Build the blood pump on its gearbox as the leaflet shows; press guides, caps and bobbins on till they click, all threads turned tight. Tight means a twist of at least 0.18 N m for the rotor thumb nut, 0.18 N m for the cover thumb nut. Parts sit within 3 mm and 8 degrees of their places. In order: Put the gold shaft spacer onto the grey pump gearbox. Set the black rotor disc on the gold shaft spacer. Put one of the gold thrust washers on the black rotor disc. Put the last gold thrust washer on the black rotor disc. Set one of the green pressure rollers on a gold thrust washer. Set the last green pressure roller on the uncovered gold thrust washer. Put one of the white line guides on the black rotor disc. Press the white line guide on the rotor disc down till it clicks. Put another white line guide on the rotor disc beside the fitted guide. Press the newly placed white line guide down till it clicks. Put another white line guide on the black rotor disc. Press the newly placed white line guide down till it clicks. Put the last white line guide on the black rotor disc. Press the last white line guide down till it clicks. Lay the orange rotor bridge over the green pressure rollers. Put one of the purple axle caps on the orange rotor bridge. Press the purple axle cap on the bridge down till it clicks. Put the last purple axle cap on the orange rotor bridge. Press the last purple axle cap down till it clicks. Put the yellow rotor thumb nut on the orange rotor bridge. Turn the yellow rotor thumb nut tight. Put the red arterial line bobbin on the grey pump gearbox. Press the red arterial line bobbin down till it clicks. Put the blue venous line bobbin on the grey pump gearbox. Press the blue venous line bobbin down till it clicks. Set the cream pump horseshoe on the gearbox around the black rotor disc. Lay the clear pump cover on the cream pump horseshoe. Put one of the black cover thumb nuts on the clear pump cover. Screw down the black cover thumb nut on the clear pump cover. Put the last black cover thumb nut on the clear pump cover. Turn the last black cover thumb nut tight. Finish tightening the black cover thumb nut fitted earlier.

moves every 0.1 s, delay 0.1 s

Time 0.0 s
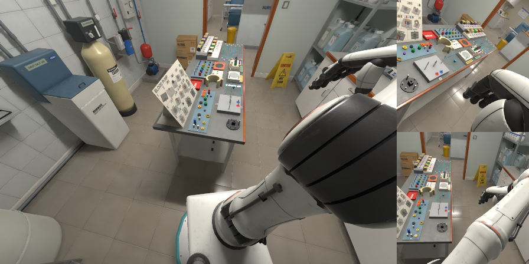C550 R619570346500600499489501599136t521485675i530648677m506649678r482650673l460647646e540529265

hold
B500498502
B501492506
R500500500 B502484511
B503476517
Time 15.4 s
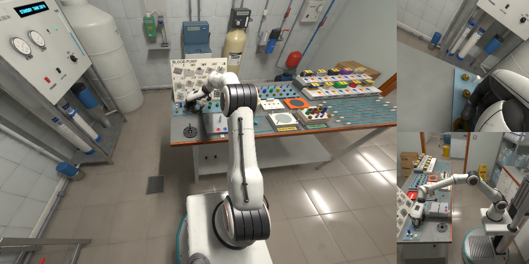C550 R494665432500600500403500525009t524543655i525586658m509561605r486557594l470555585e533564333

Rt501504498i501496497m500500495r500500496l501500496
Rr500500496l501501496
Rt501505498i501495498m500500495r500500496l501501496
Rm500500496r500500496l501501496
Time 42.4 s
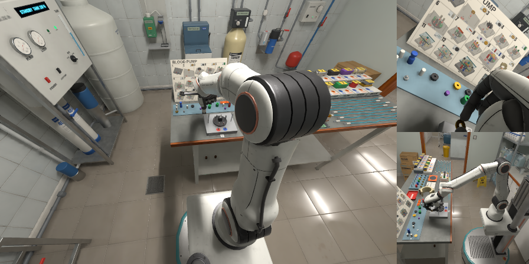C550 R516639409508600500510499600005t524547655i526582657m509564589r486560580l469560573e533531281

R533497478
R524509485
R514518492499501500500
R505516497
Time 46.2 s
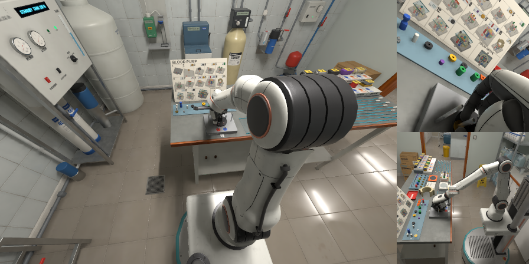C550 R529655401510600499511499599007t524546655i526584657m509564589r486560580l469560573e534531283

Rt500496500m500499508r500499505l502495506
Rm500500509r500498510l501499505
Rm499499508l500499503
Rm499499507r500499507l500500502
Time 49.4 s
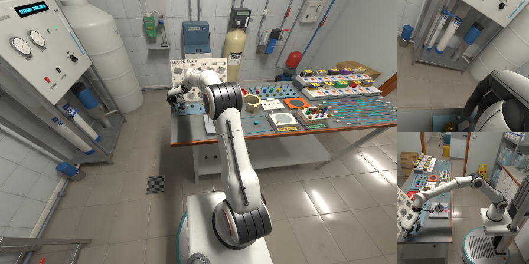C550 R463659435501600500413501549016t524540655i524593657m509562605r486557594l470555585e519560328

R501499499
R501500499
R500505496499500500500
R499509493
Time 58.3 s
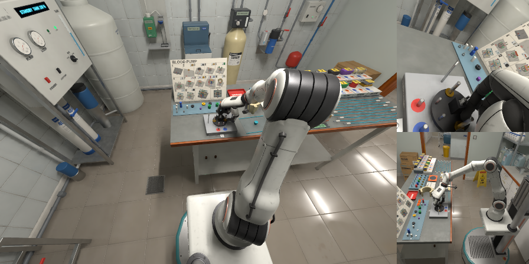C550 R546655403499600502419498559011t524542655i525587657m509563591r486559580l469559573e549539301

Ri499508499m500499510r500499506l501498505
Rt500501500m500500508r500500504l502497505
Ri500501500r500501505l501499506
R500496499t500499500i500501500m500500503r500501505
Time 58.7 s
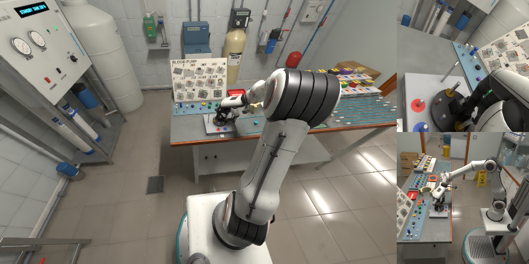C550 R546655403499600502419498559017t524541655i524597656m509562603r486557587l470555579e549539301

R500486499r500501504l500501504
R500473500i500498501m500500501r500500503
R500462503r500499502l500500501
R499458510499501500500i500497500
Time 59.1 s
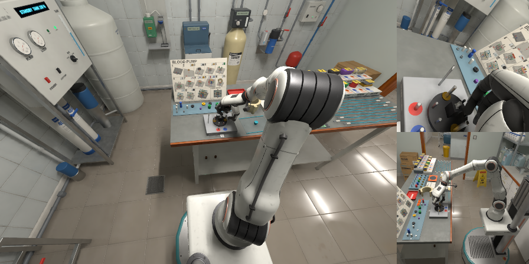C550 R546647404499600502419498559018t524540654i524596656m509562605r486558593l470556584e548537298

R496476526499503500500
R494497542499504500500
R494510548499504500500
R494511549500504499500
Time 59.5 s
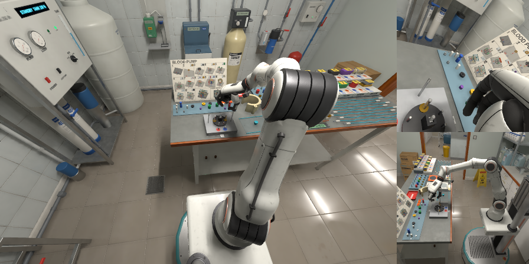C550 R544639417499600500422500563018t524539654i524595656m509562605r486557594l470555585e549543308

R493511547501505499500
R494512548501505500500
R494513546501505500500
R495514543501504499500
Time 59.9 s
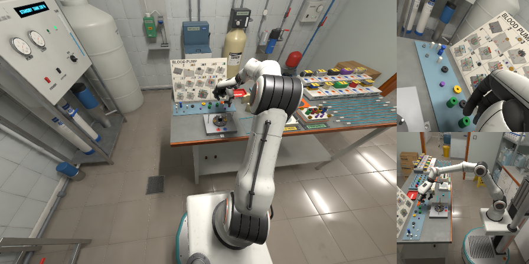C550 R542645439500600498426501568018t524539654i524595656m509562605r486557594l470555585e549556325

R495518534502503500500
R497524524502502500500
R498525513
R499522506
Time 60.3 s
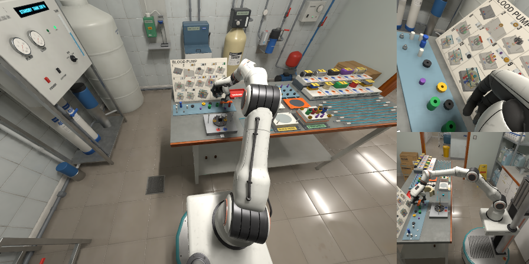C550 R540653452501600498429502570018t524539654i524595656m509562605r486557594l470555585e549567334

R499513502
hold
hold
hold
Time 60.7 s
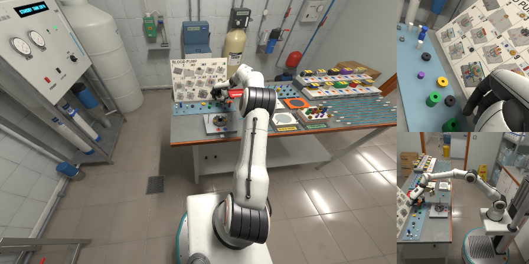C550 R540658453501600499429501571018t524539654i524595656m509562605r486557594l470555585e549568335

hold
hold
R498504496
R495509493501500500500
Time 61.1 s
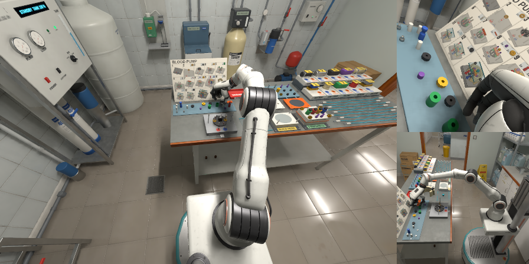C550 R540659452501600499429501571018t524539654i524595656m509562605r486557594l470555585e549567334

R495511494
R498509496
R500508498
R500505499
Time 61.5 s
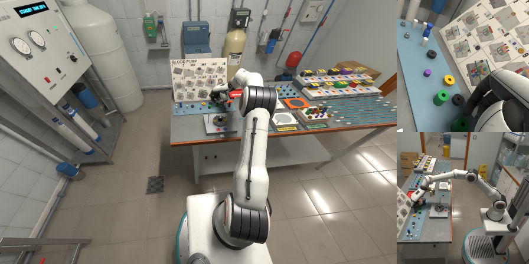C550 R538664451501600500429501571018t524539654i524595656m509562605r486557594l470555585e549567334

R499502499
hold
R500499499
hold
Rt500502500i500497500
Rt500504500i500495500
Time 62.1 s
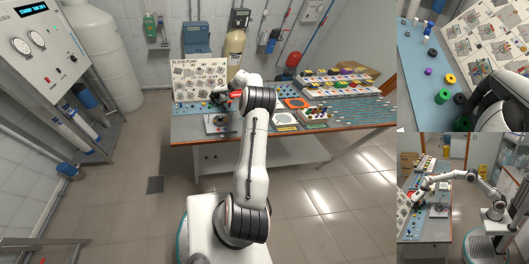C550 R538665451501600500429501571017t524539654i524595656m509562605r486557594l470555585e549567334

hold
Rt500503500i500495500
Ri500495500
Rt500502500i500495500
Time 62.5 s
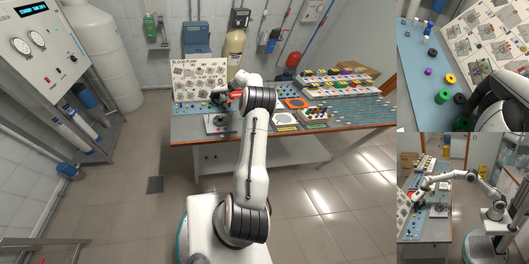C550 R538665451501600500429501571010t524544655i525588657m509562605r486557594l470555585e549567334

Rt500502500i500495500
Rt500503500i500495500
Rt501501499i501497499
Rt501507497i501493496m500500497r500500496l501501497
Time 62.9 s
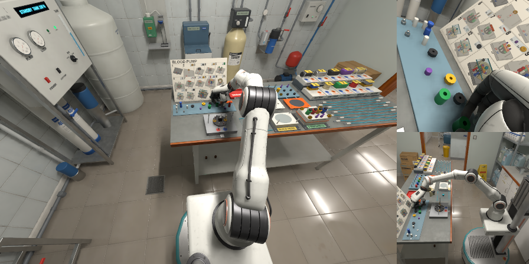C550 R538664451501600500429501571007t524545655i525585657m509562605r486557594l470555585e549567334

Rt502513494i503488493m500499495l501501496
Rt501514494i502487493r500500496
Rt502515494i503486493m500500495r500500496l501501496
Rm500500495r500500496
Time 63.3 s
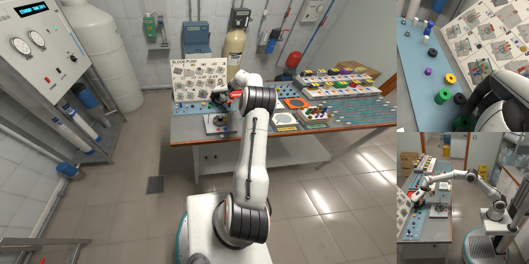C550 R538665451501600500429501571005t524546654i525584656m509561600r486557590l470556581e549567334

Rr500500496l501501497
Rm500500496r500501496l500501497
Rm500500496r499501496l500500497
Rm500500496r499501496l500501497
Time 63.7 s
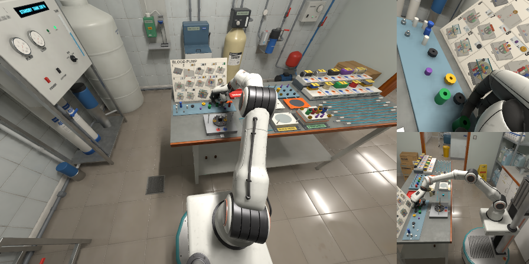C550 R538665451501600500429501571005t524547654i527584656m509561594r486558584l470558576e549567334

Rm500501496r499501496l500501497
hold
Rm500502498r500502498l500501498
R499499499
hold
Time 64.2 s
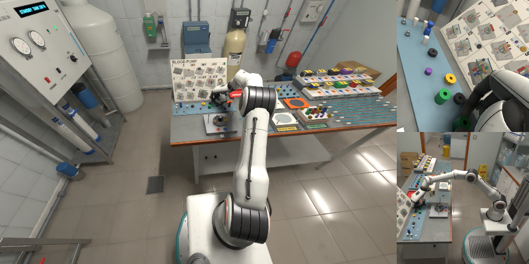C550 R538665451501600500429501571006t524547654i527584656m509563590r486559580l469559573e549567334

Rm500501499r499502499
hold
R500493497
R499484493500501500500
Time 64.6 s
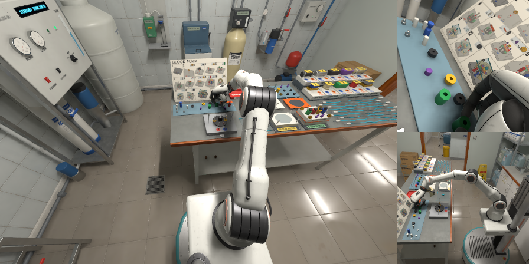C550 R538664451501600500429501571006t524547654i527584656m509564589r485561579l469559572e549567334

R497478483500505500500
R494478468500510500500
R492479457500512500500
R492479454500513500500
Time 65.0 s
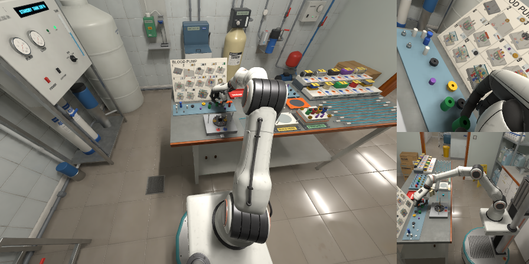C550 R536654438500600500439500579006t524547654i527584656m509564589r485561579l469559572e545551320

R492480455499513500500
R491480454499513500500
R491480455499513499500
R492480454499513499500
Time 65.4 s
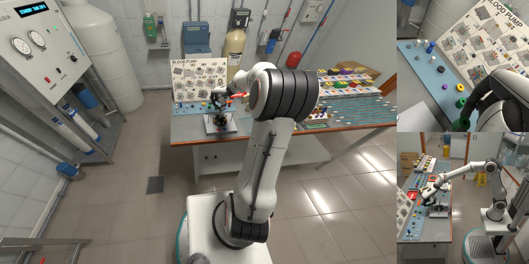C550 R533647421500600501454499589006t524547654i527584656m509564589r485561579l469559572e542539303

R492481457499512500500
R493484463498511500500
R495491473498508499500
R497500483498504499500
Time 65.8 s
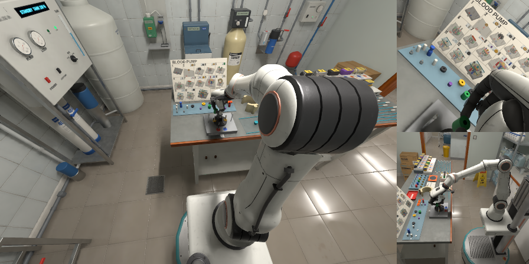C550 R529639404500600501472499596006t524547654i527584656m509564589r485561579l469559572e538531282

R499505492
hold
hold
hold
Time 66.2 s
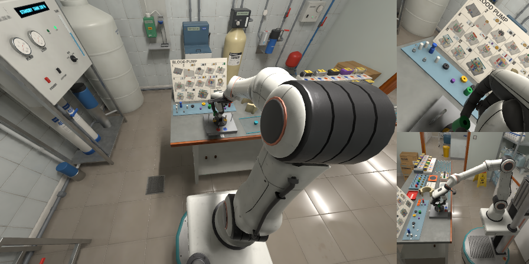C550 R529641401501600500473500596006t524547654i527584656m509564589r485561579l469559572e538530277

hold
R501502500501500500500
R501504500
R501505500501500499500
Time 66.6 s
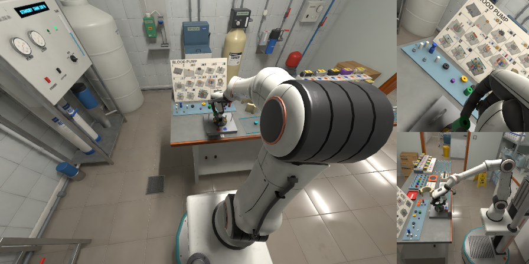C550 R529642401501600500473500596006t524547654i527584656m509564589r485561579l469559572e538530278

R501505500
R501505499501500500500
R500505499t503514495
R500505499
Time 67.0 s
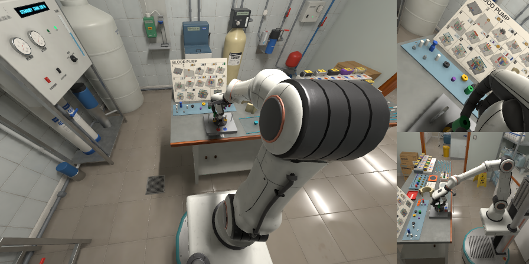C550 R529644401502600502473499596006t524547654i527584656m509564589r485561579l469559572e538530278

R500505499
R500505499
R500505499
R501505500
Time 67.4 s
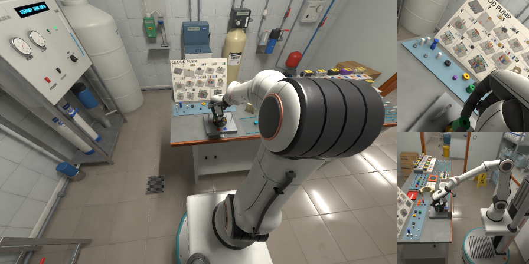C550 R529647401502600502473499596006t525547654i527584656m509564589r485561579l469559572e538531280

R501505500
R500504499
R500504499
R500505499
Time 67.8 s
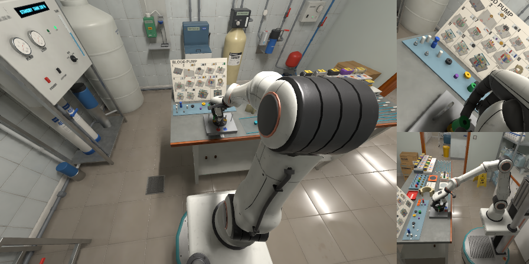C550 R529649401502600502473499596006t525547654i527584656m509564589r485561579l469559572e538531281

R500505499
R500505499
R500505499
R500505499
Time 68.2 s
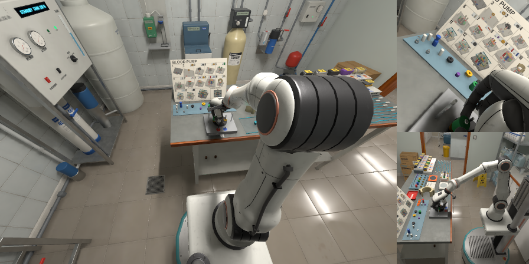C550 R529652401502600502473499596006t525547654i527584656m509564589r485561579l469559572e538531283

R501504500
R501505500
R500504499
R500502499
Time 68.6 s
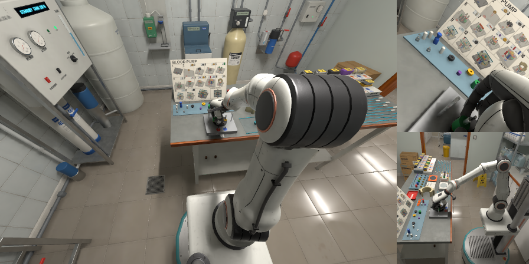C550 R529654401502600502473499596006t525547654i527584656m509564589r485561579l469559572e538532284

R500499499
hold
hold
hold
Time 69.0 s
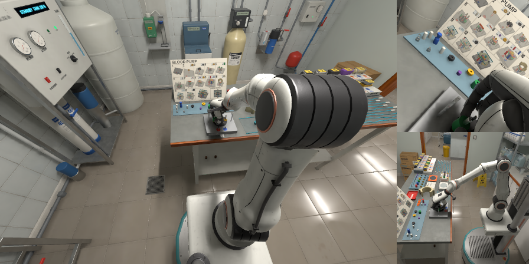C550 R529654401502600502473499596006t525547654i527584656m509564589r485561579l469559572e538531284

hold
hold
Rt502511496i501489495
R500499499t501504499i500496499
Rt500499500i500501500
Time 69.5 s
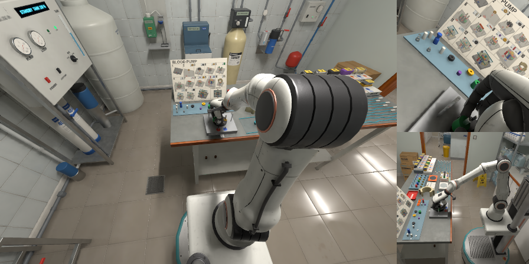C550 R529654401502600502473499596007t525546654i526584656m509564589r485561579l469559572e538531284

Rt500499500
Rt500498499i501502499
Rt500498500i500502500
Rt500494501i499507500m500499503r500499502l500499502
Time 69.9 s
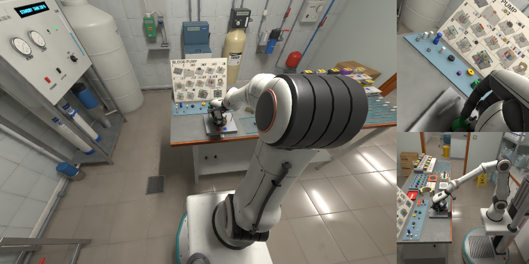C550 R529654401502600502473499596010t525544654i527587656m509564589r485561579l469559572e538531284

Rt499495500i498506500m500499508
Rt499497500m500499508r500497508l501497507
Rm500500509r500498506l501499504
R500496499i500501500m500500508r501497506l501498508
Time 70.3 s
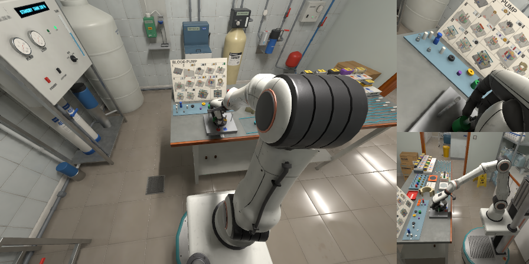C550 R529654401502600502473499596017t524539654i525593656m509563597r486558586l469557578e538531284

R501486499i500501500m500499507r501498505l501499506
R500475502m500499505
R499473515500498500500r500500503
R498481530499495500500r499500502l501500501
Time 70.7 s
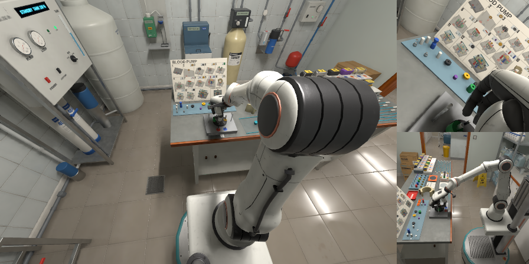C550 R529645404502600502472498596017t524539654i525594656m509562605r487556591l470556584e538531282

R497493542499493500500r499501502
R497502547499492501500r500501502l500500501
R496506549500492501500r500501502
R496506548501492501500
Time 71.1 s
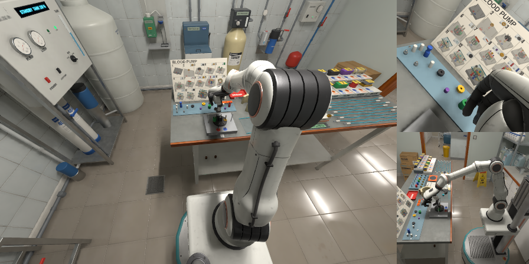C550 R528644421502600500463501593017t524540654i525594656m509562605r486557593l470556585e539535295

R496507547501492501500
R497509545501492501500
R498515536501494501500
R499520525502497501500
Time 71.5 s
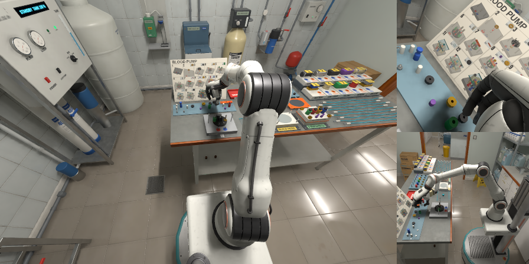C550 R526650443501600498451502587017t524540654i525594656m509562605r486557594l469556585e540550319

R499522513502499501500
R499520505
R500512501
R500504500
